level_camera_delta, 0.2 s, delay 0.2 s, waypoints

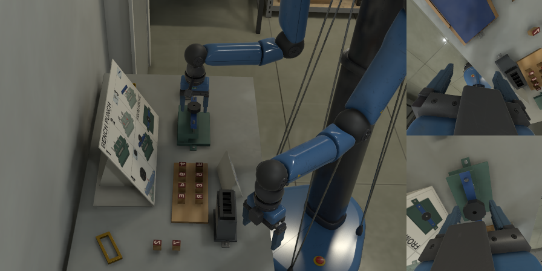R 16 1322 1515, 0 100 0, 100 0 -5, 68. L 200 1232 919, 0 100 0, -66 0 75, 94. Base. Camera 1430, 3 69 72, 100 -4 0

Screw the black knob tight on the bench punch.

R500490500500500499500 L500500500 B500500501
